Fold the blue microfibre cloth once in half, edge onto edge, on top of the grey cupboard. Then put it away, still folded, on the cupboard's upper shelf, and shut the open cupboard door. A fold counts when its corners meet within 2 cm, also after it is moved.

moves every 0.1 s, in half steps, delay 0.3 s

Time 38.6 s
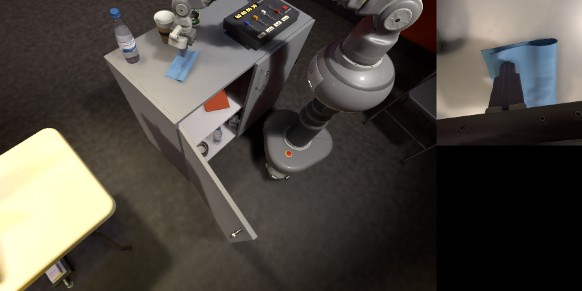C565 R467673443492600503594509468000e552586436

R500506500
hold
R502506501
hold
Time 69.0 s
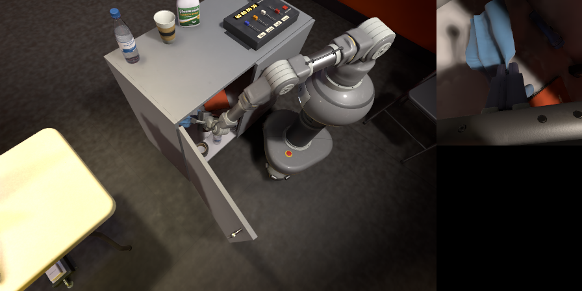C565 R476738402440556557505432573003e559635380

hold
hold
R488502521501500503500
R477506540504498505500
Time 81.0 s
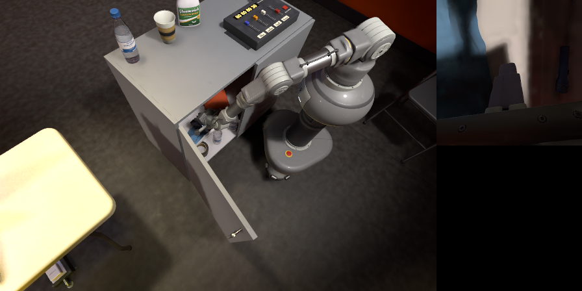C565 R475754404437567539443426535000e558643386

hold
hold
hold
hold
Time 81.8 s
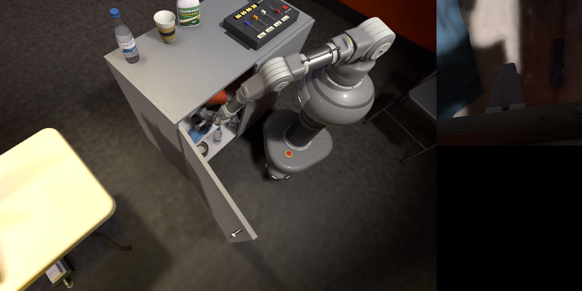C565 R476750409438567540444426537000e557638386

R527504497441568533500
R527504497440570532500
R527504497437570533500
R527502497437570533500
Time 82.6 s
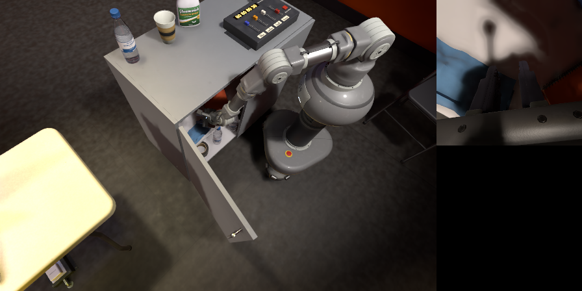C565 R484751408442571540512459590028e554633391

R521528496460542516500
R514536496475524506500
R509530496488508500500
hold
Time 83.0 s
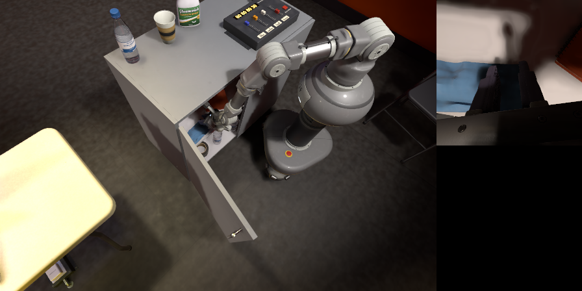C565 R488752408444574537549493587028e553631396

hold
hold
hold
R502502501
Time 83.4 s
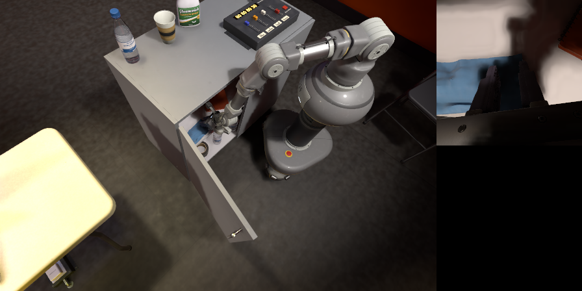C565 R489757407446576535555500584028e553634398

R502506501
R501508503
R501510503
R501510503
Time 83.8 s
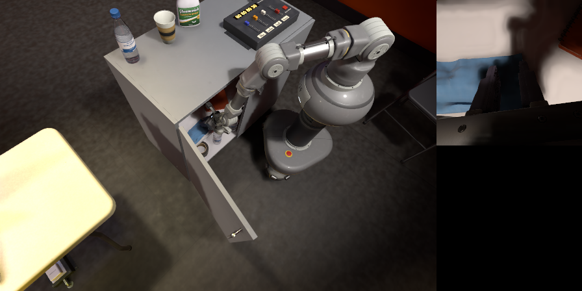C565 R490757407446576535555500584028e553634398

R502512501
R502512501
R502512501
R500512500
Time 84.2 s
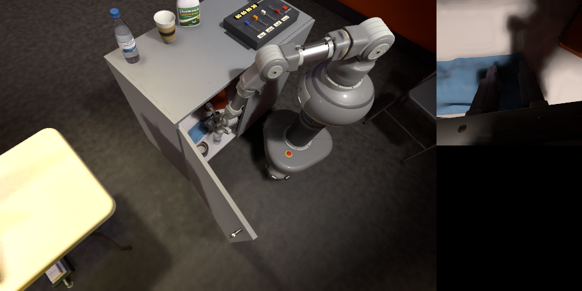C565 R490759407446576535555500584028e553636398

R500510500
R500510500
R500512500
R501512498
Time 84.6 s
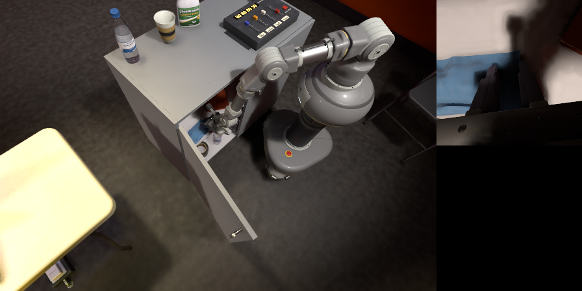C565 R490761408446576535555500584028e553638398

R500500500
hold
hold
R502500501
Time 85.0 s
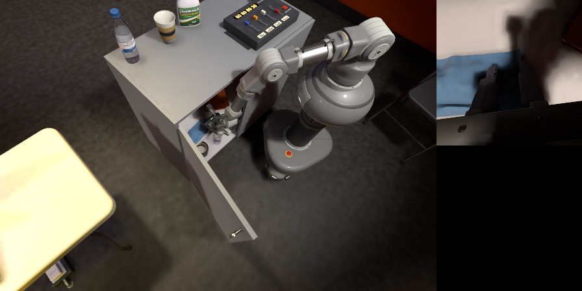C565 R490762408446576536555500584028e553639398

hold
hold
R500502500
R500504500500500500497
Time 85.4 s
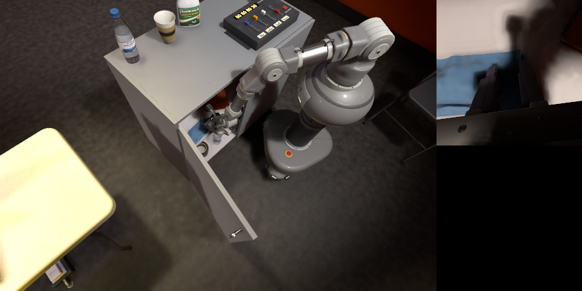C565 R490761408446576535555500584028e553639398

hold
hold
R502504501500500500508
R500504500500500500497
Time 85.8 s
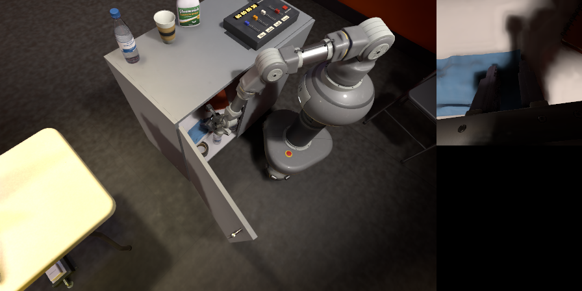C565 R490762408446576535555500584028e553639398

hold
hold
R500504500498500499508
R502504501498500499497
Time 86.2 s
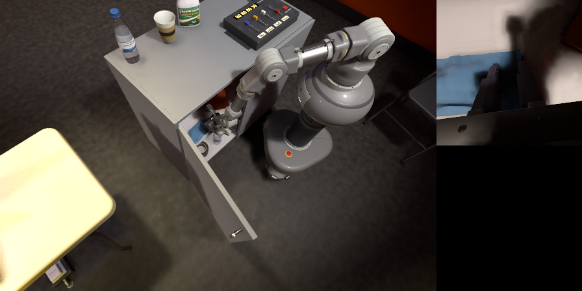C565 R490762408446576536555500584025e553639398

hold
hold
R501504498500500500496
R501504498500500500497
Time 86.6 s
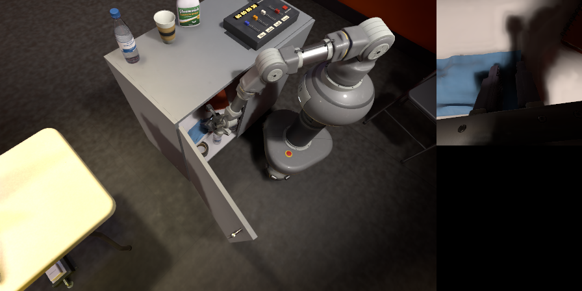C565 R490762408446576536555500584022e553639398

hold
R500504500498500499497
hold
R500504500498500499497
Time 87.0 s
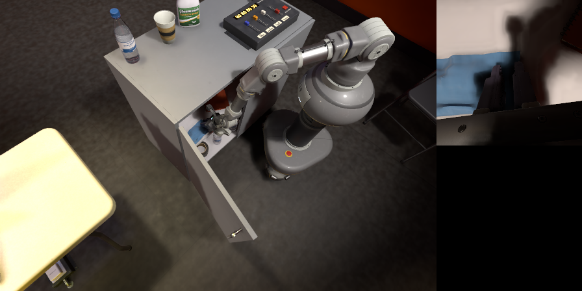C565 R490762408446576536555500584017e553639398

hold
R500504500500500500497
hold
R500504500500500500497
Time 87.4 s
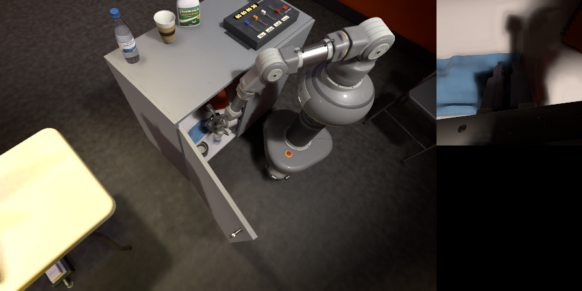C565 R490762408446576536555500584011e553639398

hold
hold
hold
hold
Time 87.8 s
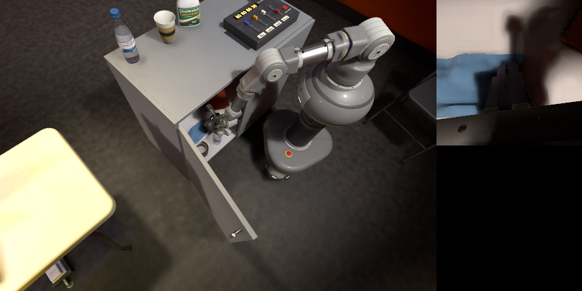C565 R490762408446576536555500584002e553639398

R498490496500500500500
R494474494502500501500
R489458491502502504500
R487448490
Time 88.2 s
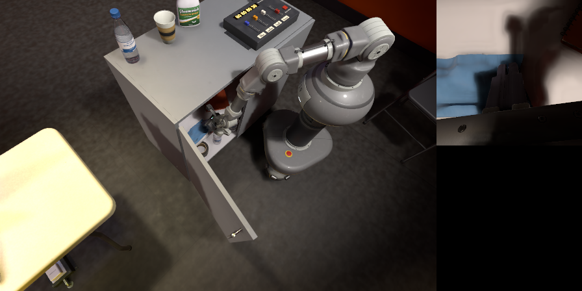C565 R490762408446576536555500584002e553639398

R487448490501502505500
R489454491502502504500
R492468493
hold
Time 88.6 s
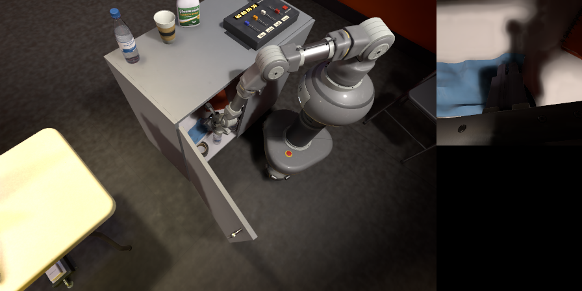C565 R488756406445575537555500583002e553635397

hold
hold
hold
R496478502505502507500
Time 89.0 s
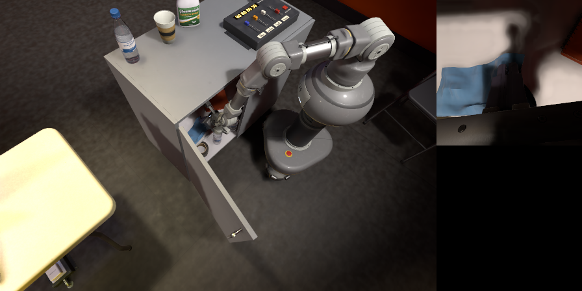C565 R487750405444574538556500583002e553630395

R493456505510504515500
R487432506516506523500
R487420511519508527500e506468474
R494416515521510531500
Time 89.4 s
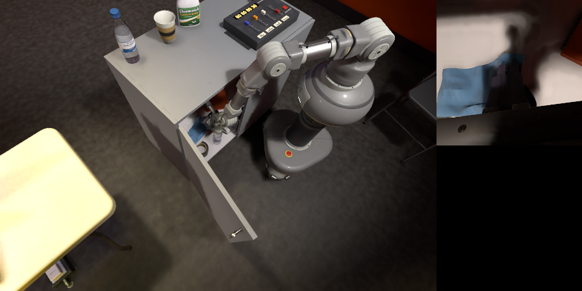C565 R487749405443572539556500583002e553630395

R506414525521512531500
R522420529522514529500
R532426533522514527500
R536438533521514524500
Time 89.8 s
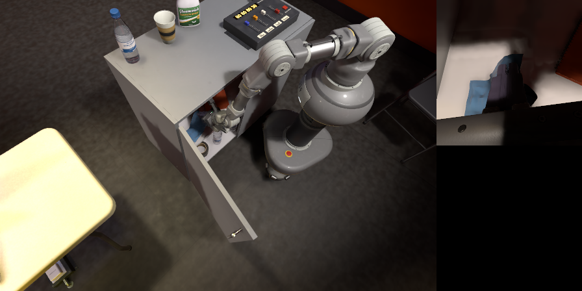C565 R485737407435559549560500580002e554625391

R533448531518514520500
R523466520512510514500
hold
hold
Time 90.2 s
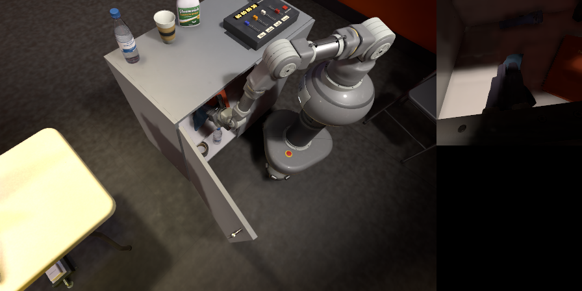C565 R490725412432543559566500576002e555620386

hold
R500498500
hold
hold
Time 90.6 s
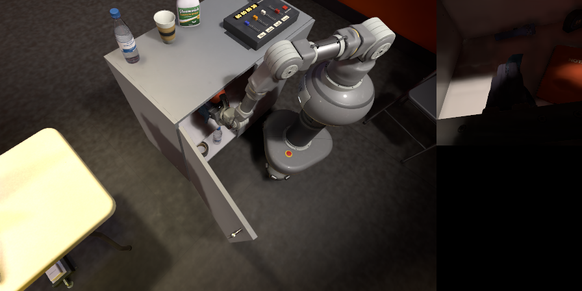C565 R492722414432537563568500573002e556619384

hold
hold
hold
hold
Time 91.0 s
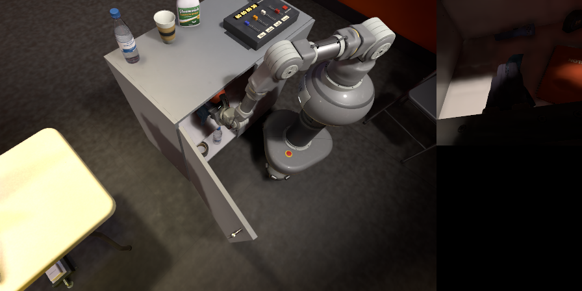C565 R492722414432537563568500573002e556619384

hold
hold
hold
hold
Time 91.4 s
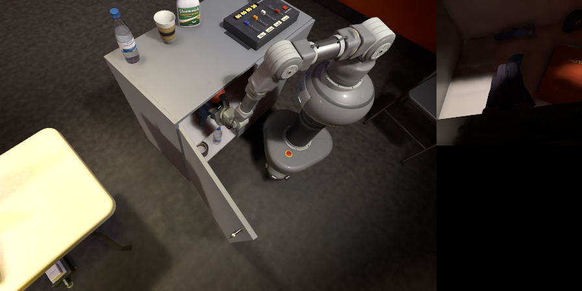C565 R492722414432537563568500573002e556619384

hold
hold
hold
hold
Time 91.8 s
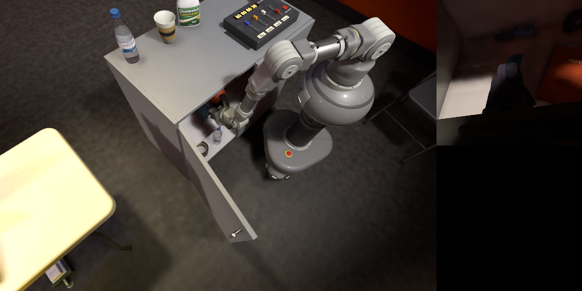C565 R492722414432537563568500573002e556619384

hold
hold
hold
hold
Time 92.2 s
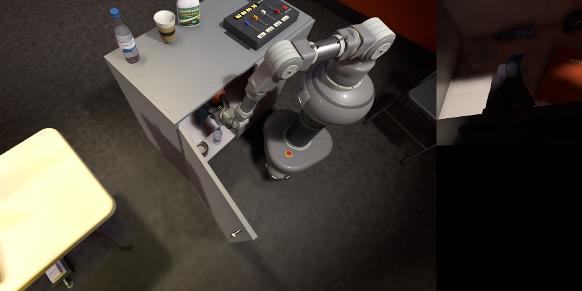C565 R492722414432537563568500573002e556619384

hold
hold
hold
hold
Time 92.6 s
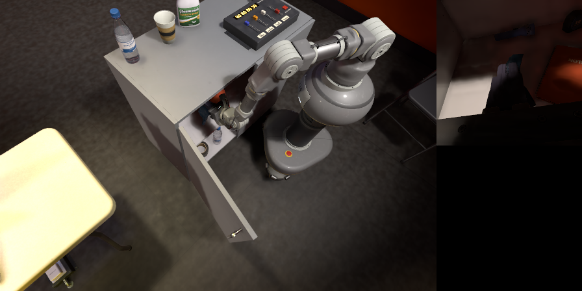C565 R492722414432537563568500573002e556619384

hold
hold
hold
hold
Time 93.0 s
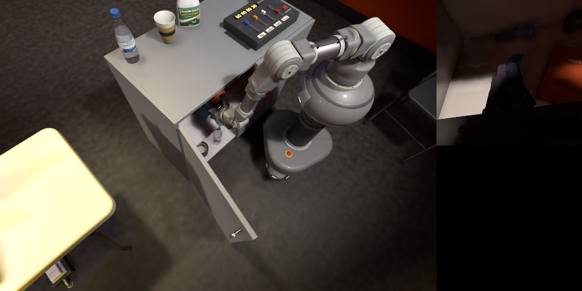C565 R492722414432537563568500573002e556619384

hold
hold
hold
hold
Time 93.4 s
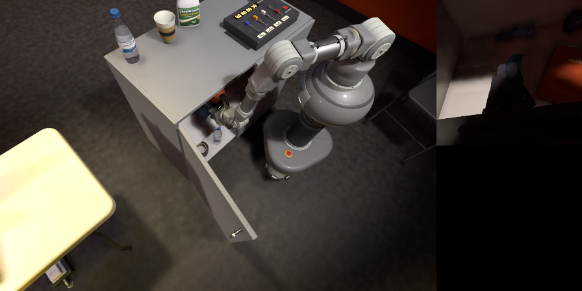C565 R492722414432537563568500573002e556619384

hold
hold
R516500512
R532500524498500499500
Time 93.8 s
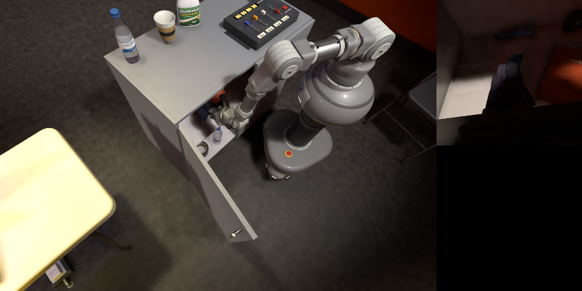C565 R492722414432537563568500573002e556619384

R545504531497500498500
R545508526496500495500
R520518502494500494500
R491524476493502491500
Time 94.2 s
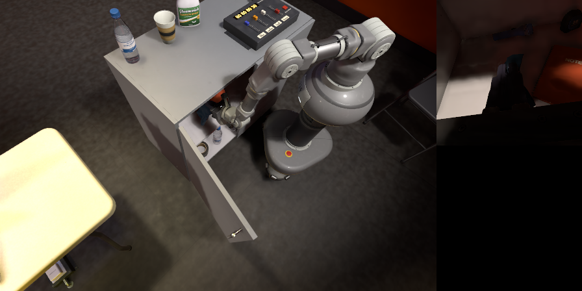C565 R495722416432537563568500573002e556619384

R466528455492502490500e496520507
R453528445492500490500
R448532442490498489500
R447538441488496488500
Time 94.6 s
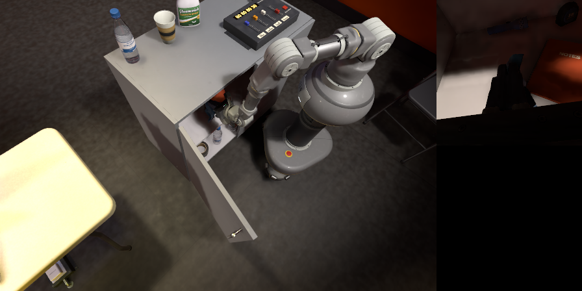C565 R497725416433542562568500573002e556618384

R447544441485496486500
R448550442483496485500
R450554443480494486500
R452558447479492485500
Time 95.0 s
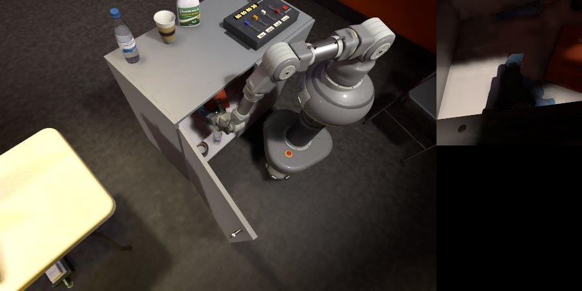C565 R489731407436549559568500573002e556622385

R457562451478490487500
R460564453476490486500
R461566456475488488500
R463566457475488488500
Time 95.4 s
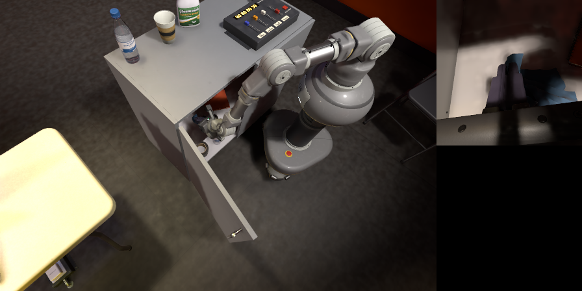C565 R481739398439560552566502575002e555631387

R465562461477488491500
R468556463481490493500
R473548470483492497500
R477540475485492498500
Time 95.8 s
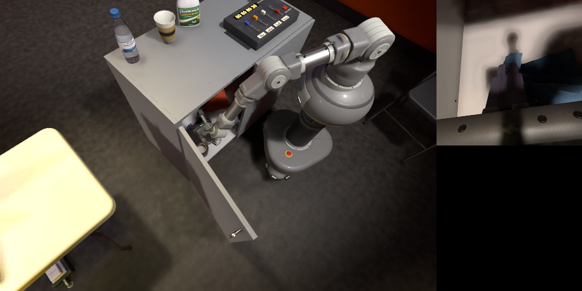C565 R474750391441570540562508578002e556641391

R486526485
hold
R498504496
hold
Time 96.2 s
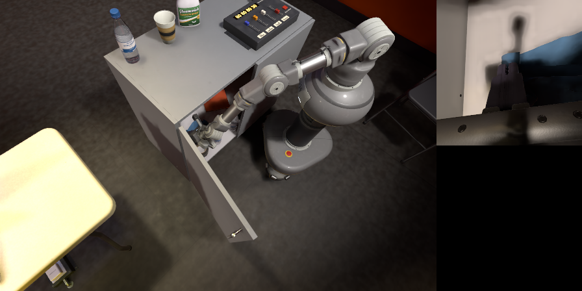C565 R470758386441575531559514580002e558653393

hold
hold
R500496500500500500526
R500490500
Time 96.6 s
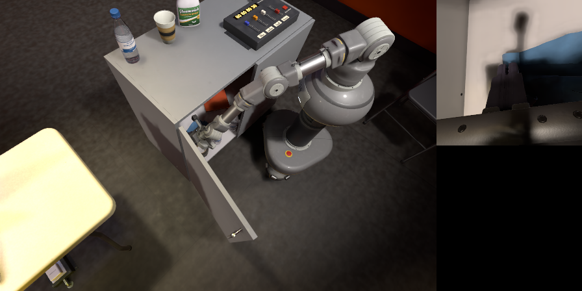C565 R469759385441575529558515580002e559656394

R502476501503500502500
R505462503509500505500
R516450509512504507500e483432490
R528446519514506504500e481422489
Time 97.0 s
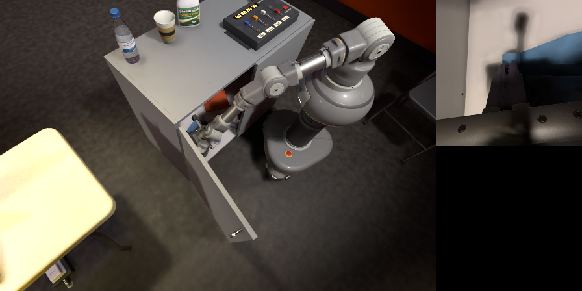C565 R469758385441575529558515580002e559655394

R541450533513510501500e482418494
R552456542515512497500e486424496
R558462548515514495500e489430498
R558466548513514494500
